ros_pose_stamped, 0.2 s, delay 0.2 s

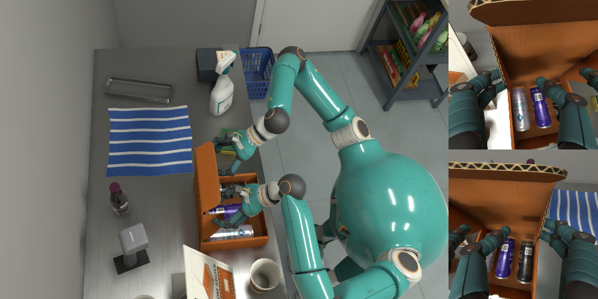R 569 -121 237, 71 12 -69, 16 -99 -1, 49, tips 0 -30 146, 12 38 145, -12 34 146. L 568 18 229, 70 -14 -70, -19 -98 1, 50, tips 0 30 145, 12 -40 145, -12 -35 146. Base. Camera 698 478 1307, -13 -51 -85, -99 13 7
right_pose: {position: {x: 0.5693, y: -0.1213, z: 0.2367}, orientation: {x: -0.916, y: -0.071, z: -0.392, w: 0.036}}
right_gripper: {position: 0.0487}
right_thumb: {thumb_x: 0.0000, thumb_y: -0.0297, thumb_z: 0.1457}
right_index: {index_x: 0.0115, index_y: 0.0383, index_z: 0.1454}
right_middle: {middle_x: -0.0115, middle_y: 0.0338, middle_z: 0.1463}
left_pose: {position: {x: 0.5683, y: 0.0179, z: 0.2292}, orientation: {x: 0.918, y: -0.088, z: 0.385, w: 0.040}}
left_gripper: {position: 0.0499}
left_thumb: {thumb_x: 0.0000, thumb_y: 0.0297, thumb_z: 0.1451}
left_index: {index_x: 0.0115, index_y: -0.0396, index_z: 0.1455}
left_middle: {middle_x: -0.0115, middle_y: -0.0351, middle_z: 0.1462}
base: {forward: 0.0000, left: 0.0000, turn_left: 0.000}

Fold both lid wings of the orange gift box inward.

right_pose: {position: {x: 0.5652, y: -0.1187, z: 0.2393}, orientation: {x: -0.915, y: -0.085, z: -0.392, w: 0.042}}
right_gripper: {position: 0.0312}
right_thumb: {thumb_x: 0.0000, thumb_y: -0.0295, thumb_z: 0.1458}
right_index: {index_x: 0.0115, index_y: 0.0265, index_z: 0.1458}
right_middle: {middle_x: -0.0115, middle_y: 0.0298, middle_z: 0.1464}
left_pose: {position: {x: 0.5647, y: 0.0153, z: 0.2328}, orientation: {x: 0.916, y: -0.102, z: 0.385, w: 0.046}}
left_gripper: {position: 0.0315}
left_thumb: {thumb_x: 0.0000, thumb_y: 0.0291, thumb_z: 0.1450}
left_index: {index_x: 0.0115, index_y: -0.0259, index_z: 0.1452}
left_middle: {middle_x: -0.0115, middle_y: -0.0292, middle_z: 0.1463}
